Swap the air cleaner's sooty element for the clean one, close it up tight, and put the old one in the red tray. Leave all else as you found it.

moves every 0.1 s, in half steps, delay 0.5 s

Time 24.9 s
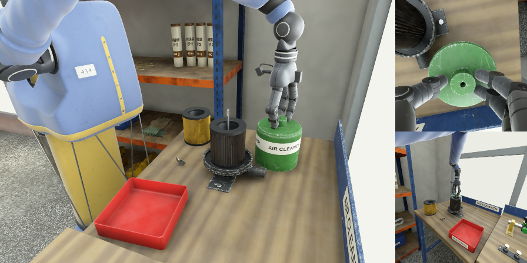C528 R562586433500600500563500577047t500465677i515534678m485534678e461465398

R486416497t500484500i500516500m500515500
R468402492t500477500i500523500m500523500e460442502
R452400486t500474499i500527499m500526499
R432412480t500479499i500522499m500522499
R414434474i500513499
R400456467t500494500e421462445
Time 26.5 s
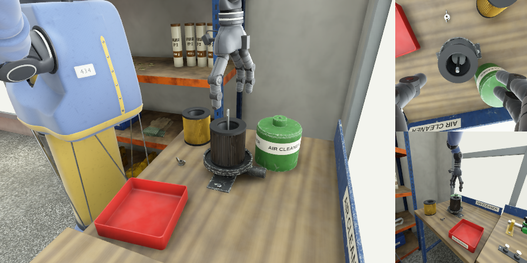C528 R520564420501600500563499577118t500429677i515569678m485570678e425445374

hold
R502498504
hold
hold
R502498504
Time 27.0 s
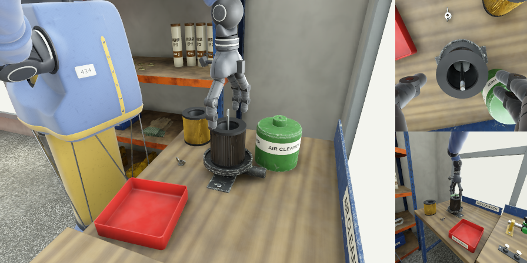C528 R519574419500600500563500577118t500429677i515569678m485570678e427450371

hold
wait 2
R500508504
R500520504
R499534503
R499540503t500504500i500497500m500496500
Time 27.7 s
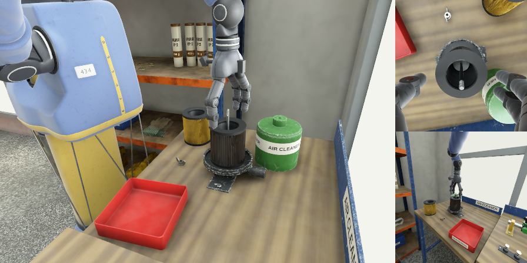C528 R520574419500600500563500577118t500429677i515569678m485570678e428450371

R499536503t500506501i500496501m500497501e515520494
R498526505t500503500i500498500m500497500
R500512504t500504500i500497500m500497500
Rt500507500i500494500m500494500
Rt500499500i500501500m500501500
Rt500500499i500496500m500497500
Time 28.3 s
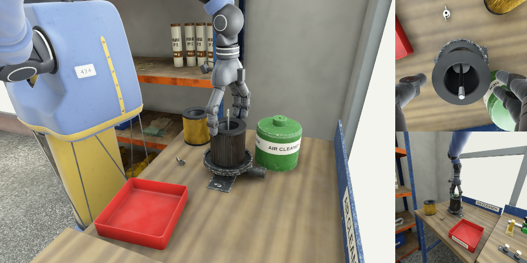C528 R520581419500600500563500577115t500431677i515568678m485568678e431455370

Rt500496500i500495500m500495500
R499498503i500495500m500496500
Ri500501500m500495500
Rt500502500i500499500m500500499
Rt500508500i500495500m500496500
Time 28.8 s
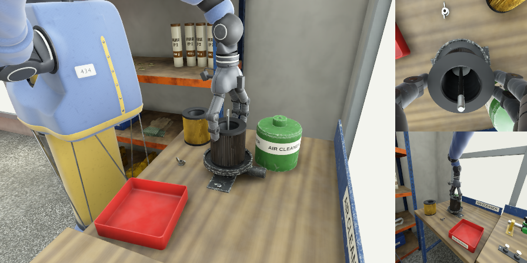C528 R520584420500600500563500577107t500435677i515564678m485564678e432455370

Rt500514500i500490500m500491500
Rt500517500i500487500m500487501
R499494503
R499482503t500516500i500486500m500486500
R499468503
R499460503
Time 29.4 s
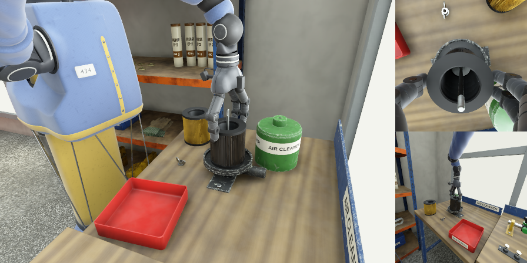C528 R520584420500600500563500577101t500436677i515560678m485560678e431455369

R500462504
R502474504
R502486504
hold
hold
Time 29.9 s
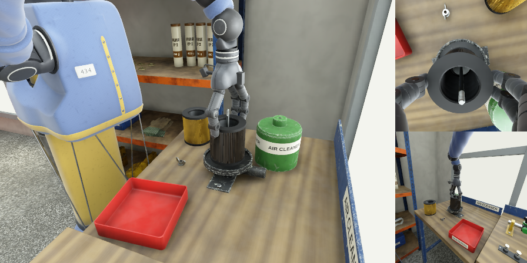C528 R519579420500600500563500577099t500437677i515558678m485559678e430453370

R499496503
hold
R496496502
hold
R498496501
hold
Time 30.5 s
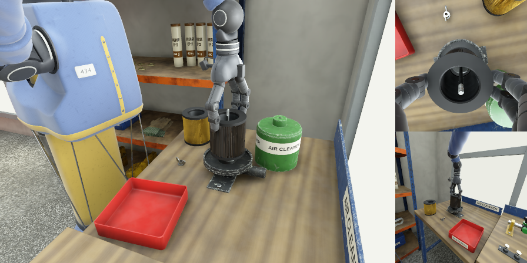C528 R519576420500600500563500577099t500437677i515558678m485559678e429452370

hold
R500478504e494490507
R500458504e488478512
R499426503e479466516
R498402501e469456520
R496386502e463448525
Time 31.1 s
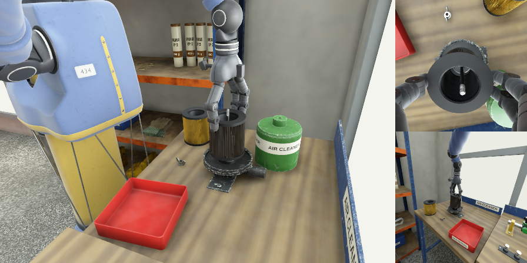C528 R519576419500600500563500577099t500437677i515558678m485559678e428452370

R493384499e464448527
R488384492e459450527
R478388485e451452522
R460408474e440460509
R443432459e432470490
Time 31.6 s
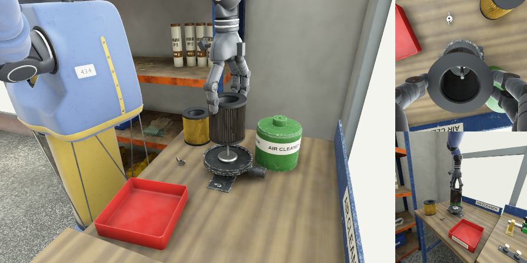C528 R519557419501600500563499577099t500437677i515558678m485559678e421441375

R427474447e428490466
R420512441e429508448
R422544440e437524440
R426558445e442532438
R431566452e452538440
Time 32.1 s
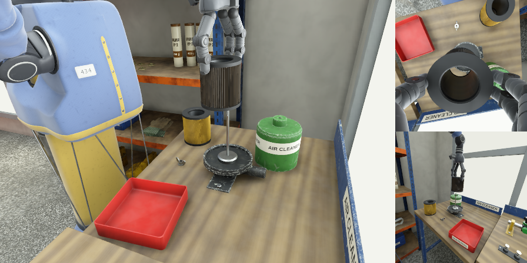C528 R510533413501600500563499577099t500437677i515558678m485559678e405430378

R432572455e453540442
R434576455e455544443
R434576455e454546446
R433576453e453548447
R434576455e452548449
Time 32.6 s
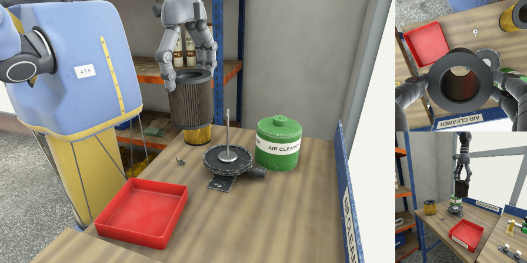C528 R491544398501600500563499577099t500437677i515558678m485559678e388435362

R437576456e455550452
R440580457e458554455
R450588465498500501500e473556457
R461594476
R478584485e501576452
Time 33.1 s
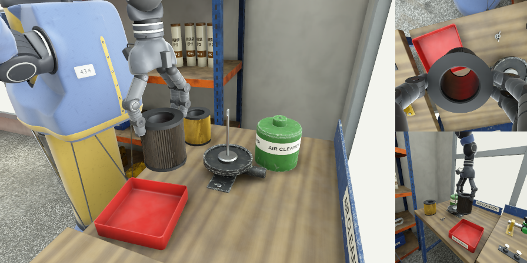C528 R474565385501600501563499578099t500437677i515558678m485559678e375447349

R489570494t500513500i500490500m500491500e507576456
R496546500t500504500i500497500m500497500
R499522503t500499500i500501500m500501500
R500504504t500498500i500502500m500502500
R500498504t500497500i500503500m500503500
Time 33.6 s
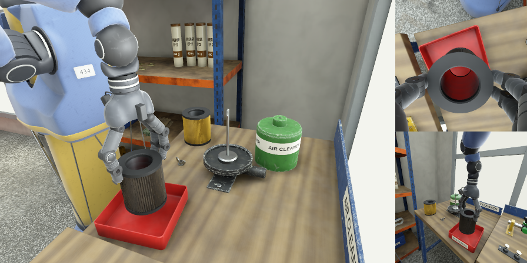C528 R462589377500600500563500578099t500437677i515558678m485559678e370462337

Rt500496500i500504500m500504500
Rt500496500i500506500m500505500
Rt500499500
hold
Rt500499500i500503500m500503500
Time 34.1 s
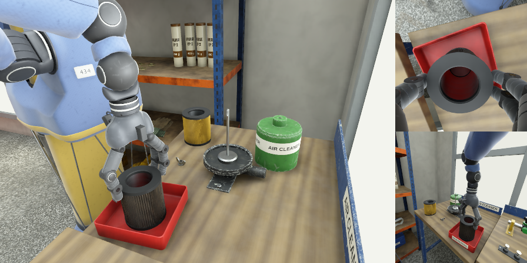C528 R461596376500600500563500577104t500434677i515560678m485561678e371468334

Rt500499500
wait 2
R501494502t500498500i500503500m500503500
R501480502
R500462504
R503432512
R507414525e485458522
R515420548e508452529
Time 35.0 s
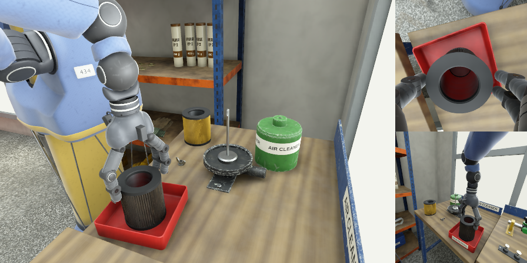C528 R461596376500600500563500577114t500431677i515567678m485567678e371468334

R524438575e533458531
R531472591e558472527
R536494602e575482526
R535508605e581490526
R533510606502500499500e582494527
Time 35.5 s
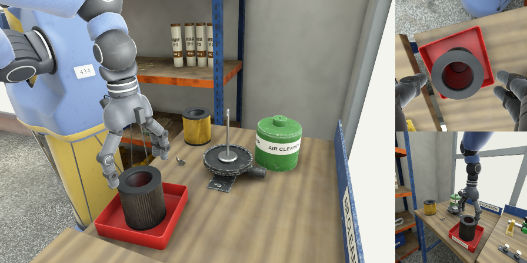C528 R462581379501600500563500577118t500429677i515570678m485570678e369459339

R533510606e583496531
R534510607e587496534
R534512607e589500540
R535512605e586502541
R535512605e585504546
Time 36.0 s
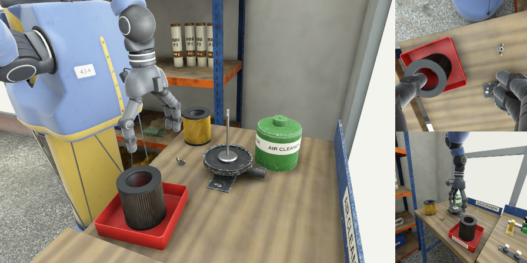C528 R471577403500600499563501577118t500429677i515570678m485570678e389453348

R533512606e585504550
R533510606e582504553
R533510606e581508556
R535512605e580510559
R535512605e577510562
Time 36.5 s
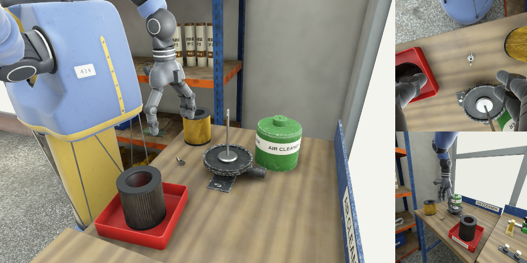C528 R480581430500600499563501577118t500429677i515570678m485570678e414451360

R534510603502500499500e572510565
R529508592e562512558
R522508569e545512544
R514506546e529510527
R505500522
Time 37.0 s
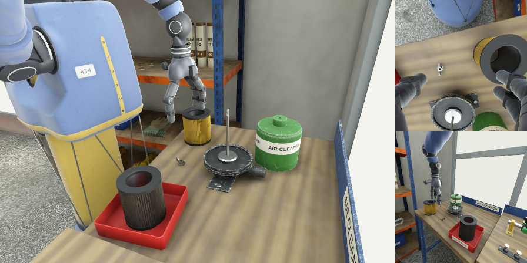C528 R489584457500600499563501577118t500429677i515570678m485570678e437452378

hold
hold
hold
R499508503
R499520503
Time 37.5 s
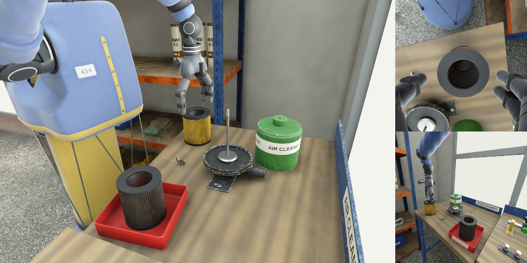C528 R496586474500600499563500577119t500429677i515570678m485570678e447453390

R499534503
R498542501t500504500i500497500m500497500
R498538501i500499500m500499500
R498526501t500509500i500495500m500495500e512516497
R499512503t500499500i500499500m500499500e504506500
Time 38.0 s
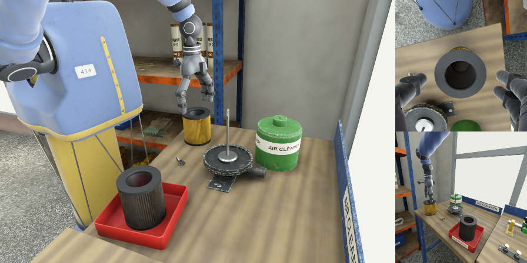C528 R496587475500600500563500577119t500429677i515570678m485570678e448455389

Rt500504500i500495500m500495500e501502497
Rt500497500i500499500m500499500
Rt500502500i500497500m500497500
Rt500500499i500498500m500497500
Rt500503500i500496500m500496500
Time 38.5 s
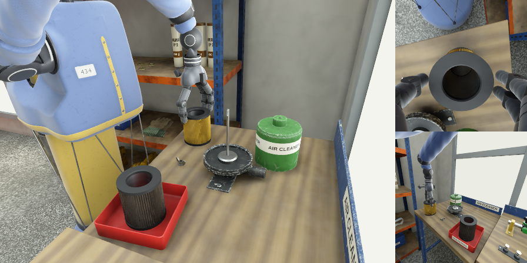C528 R495596474500600500563500577110t500435677i515567678m485567678e452459389

R499498503t500503500i500496500m500495500
Rt500503500i500496500m500495500
Rt500503500i500496500m500501500
Rt500498500i500495500m500501500
Rt500504500i500497500m500496500
Rt500510500i500492500m500490500
Rt500517500i500489500m500487500
R499496503t500515500
R499484503t500516500i500487500m500486500
R501470502
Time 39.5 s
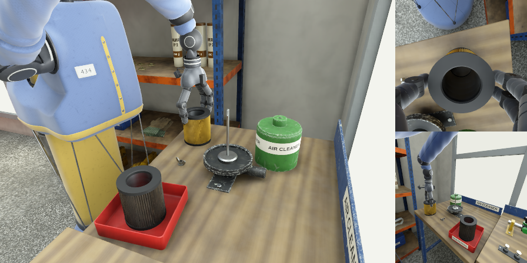C528 R495596474500600500563500577100t500438677i515560678m485561678e452459389

R501460502
R499462503m500487500
R499474503
hold
hold
hold
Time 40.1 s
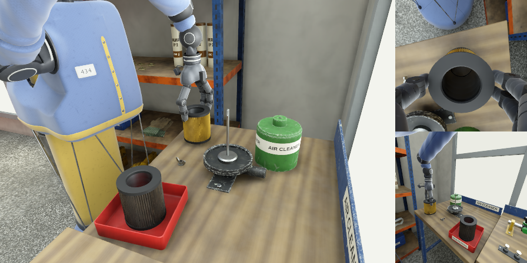C528 R495592474500600500563500577099t500438677i515559678m485560678e450457389

hold
R504484494
R510468483e477482488
R517444464e459470481
R522426451e446464476
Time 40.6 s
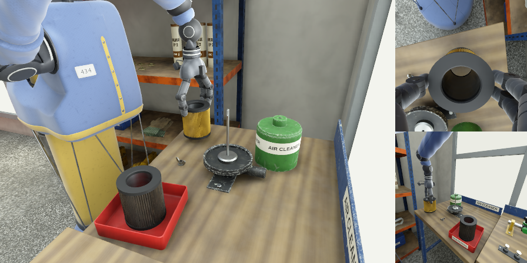C528 R495589474500600500563500577099t500438677i515559678m485559678e449455388

R527412442e438460473
R528410440e440460478
R530410439e443460484
R530410439e446462491
R528410440e450464496
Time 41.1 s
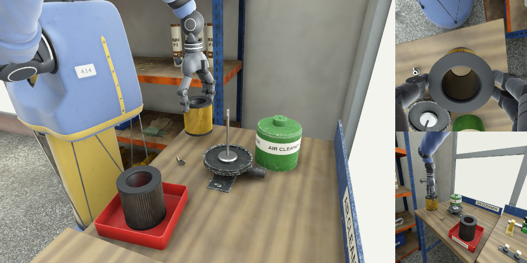C528 R498579467500600500563500577099t500438677i515559678m485559678e441450385

R528410440e452464501
R529412437e459466505
R531416436e463468510
R534422428
R535436426
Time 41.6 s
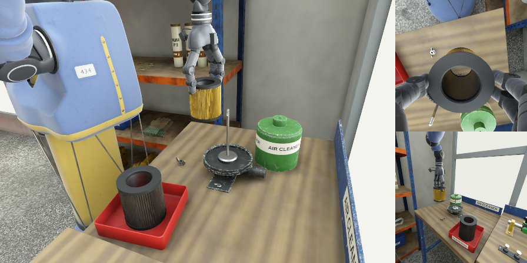C528 R506556451500600501563499577099t500438677i515559678m485559678e425439381

R532472429
R530510439
R523554453e522528481
R516586467e530540474
R509604485497500499500e534550468
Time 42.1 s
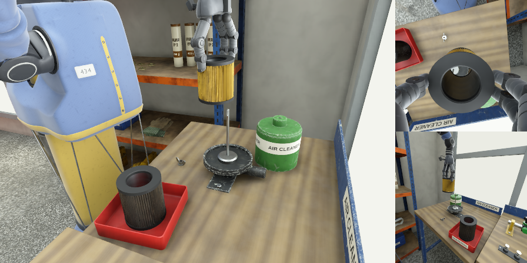C528 R514536432500600501563499577099t500438677i515559678m485559678e416432382

R502608495e538556466
R499608503e538558468
R499606503e537560471
R500594504e533554475
R499576503e526546480
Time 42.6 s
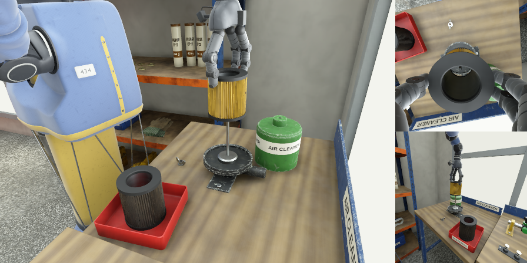C528 R519551420500600501563500577099t500438677i515559678m485559678e421439377

R497550503e520534485
R497530503e513522490
R500520504e510516493
R500516504e509516496
R501510502e505512496
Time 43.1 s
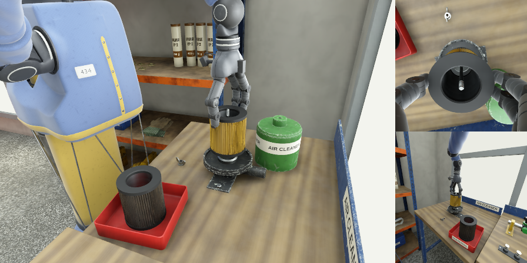C528 R520578420500600500563500577099t500438677i515559678m485559678e429453370

hold
hold
hold
R499500503t500508500i500494500m500494500
Rt500499500i500499500m500499500
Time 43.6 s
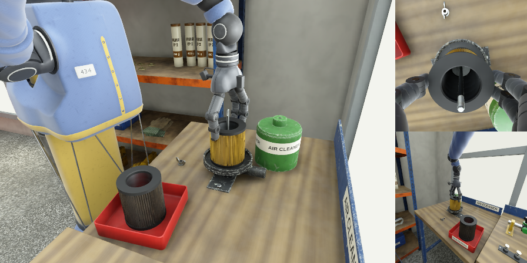C528 R519584420500600500563500577099t500438677i515559678m485559678e431456369

Rt500498500i500501500m500501500
Rt500497500i500503500m500503500
Rt500497500i500504500m500504500
Rt500494500i500507500m500507500
Rt500496500m500505500
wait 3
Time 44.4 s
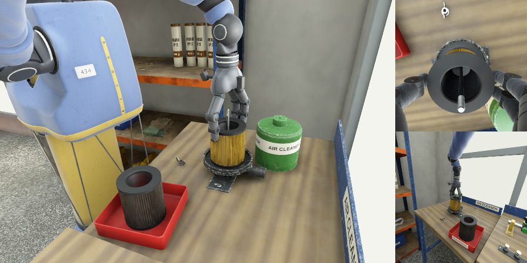C528 R519584420500600500563500577105t500435677i515562678m485562678e432456369

R499490503
R499476503
R499452503
R499426503e478464514
R502406504t500511500i500492500m500492500e472452521
R507394506t500514500i500488500m500488500e474450526
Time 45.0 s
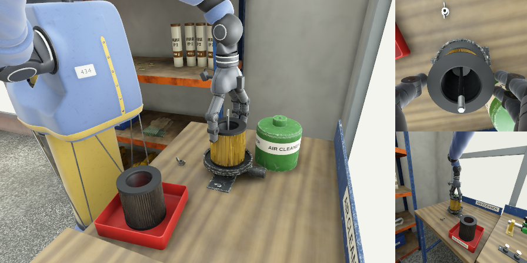C528 R519584420500600500563500577114t500431677i515567678m485567678e431456369

R517406508i500488500m500488500e488460532
R532422512i500488500m500488500e506470539
R553452521t500503500i500488500m500488500e533486545
R573490527t500503500i500488500m500488500e558508549
R581526530t500506500i500488500m500488500e575528546
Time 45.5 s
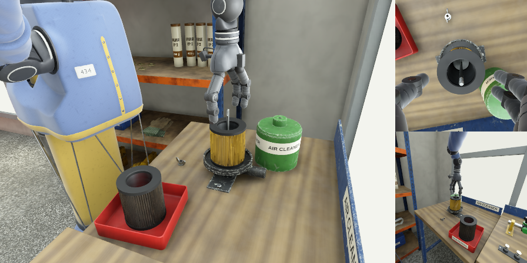C528 R520565420501600500563499577099t500439677i515561678m485561678e425446373

R583546529t500511500i500489500m500489500e579540542
R583556529t500512500i500495500m500495500e580546539
R580560528t500512500i500496500m500496500
R578560529t500501500i500497500m500497500
R576560528t500505499i500493499m500492499
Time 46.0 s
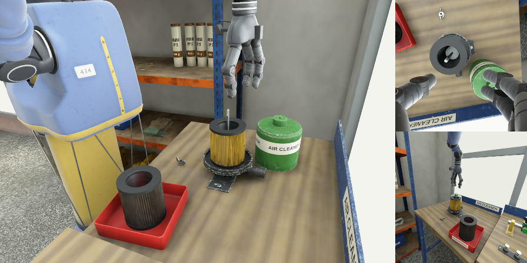C528 R534556424500600500563500577074t500447677i515543678m485543678e434444385

R563550525t500502500i500499500m500499500
R545536518t500509499i500496499m500496499
R525518511t500502500i500502500m500503500
Rm500502500
hold
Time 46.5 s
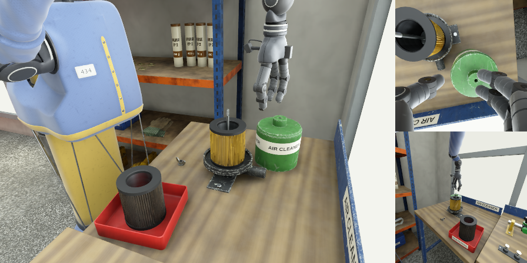C528 R555571431499600500563500577054t500459677i515535678m485535678e454456396

hold
hold
R499508503
R499518503
R499530503e513518499
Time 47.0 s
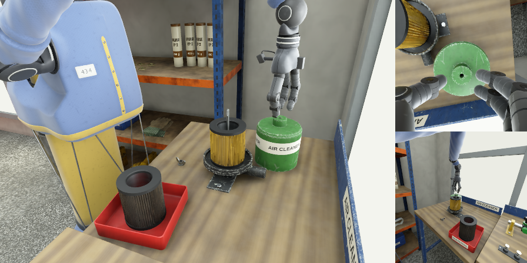C528 R562576433500600500563500577049t500463676i515535678m485535678e460461399

R499538503e513520499
R499536503t500503500i500498500m500498500e514524496
R499524503t500502500
R499510503t500504500i500497500m500497500
Rt500500501i500501500m500501500
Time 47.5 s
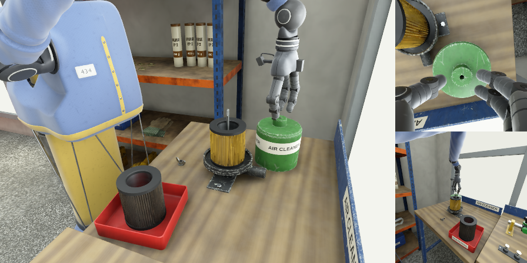C528 R562580433500600500563500577049t500463676i515535678m485535678e460462399

Rt500499500i500501500m500501500
Rt500504500i500497500m500496500
Rt500506499m500496500
Rt500505500i500496500m500496500
Rt500505500i500496500m500496500
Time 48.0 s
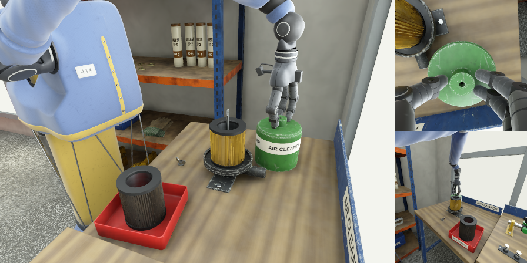C528 R562586433500600500563500577044t500466677i515533678m485533678e462465398

Rt500499500i500496500m500496500
Rt500499500i500496500m500496500
Ri500496500m500501500
Ri500496500m500501500
Rt500504499i500499499m500497499
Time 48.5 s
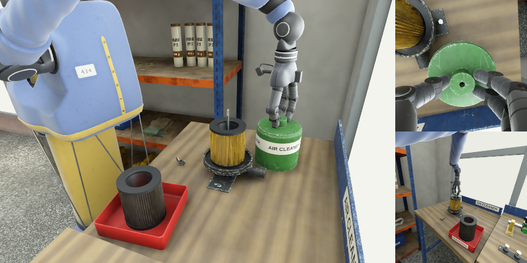C528 R562586433500600500563500577036t500471677i515529678m485529678e462465398

Rt500510497i500494498m500492498
R498496501t500511497m500492498
R499482503t500511497i500492498m500492498
R499468503t500511497m500491498
R501458502t500512496i500490497m500490497
R499456503t500514496i500489497m500488497
R499470503t500516494i500488496m500487496
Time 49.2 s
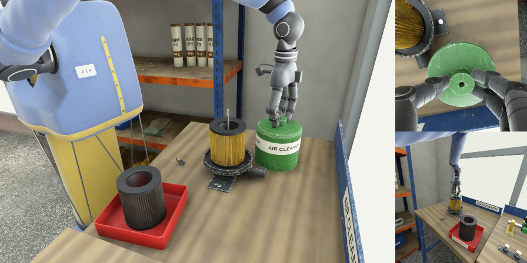C528 R562586433500600500563500577032t500472676i515526677m485527678e462465398

R499486503
Rt500517494i500487496m500486496
hold
R499492503
R499478503
